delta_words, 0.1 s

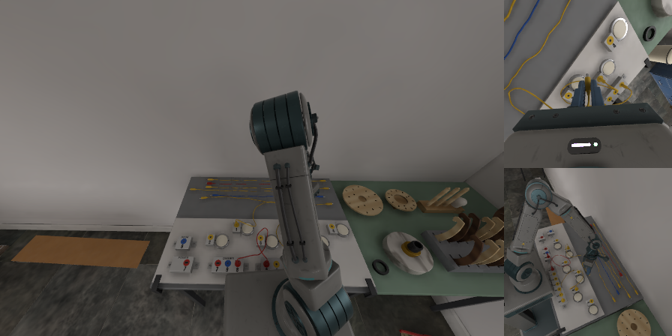R 236 619 418, 26 94 -22, 66 -34 -67, 10. Base. Camera 785, 0 69 72, 100 0 0

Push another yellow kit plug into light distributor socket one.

R left 21 down 1 near 24 tipnear 5 ccw 5 tipleft 6 close 10
